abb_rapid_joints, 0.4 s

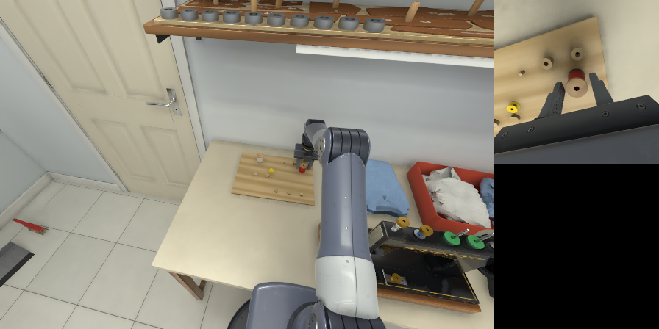R joints -3 73 42 0 65 1, 692 36 44, 0 -1 -100, 4 -100 1, 43. Torso joints 542. Base. Camera 19 169 766, 65 13 -75, 20 -98 0
MoveAbsJ [-3.3,72.5,42.1,-0.4,65.2,1.5], vmax, fine, tool0;
g_MoveTo 43.4;
Set_torso [542.0];
Set_base [0.0,0.0,0.0];

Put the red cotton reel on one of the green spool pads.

MoveAbsJ [-3.3,72.6,42.0,-0.4,65.3,1.4], vmax, fine, tool0;
g_MoveTo 24.4;
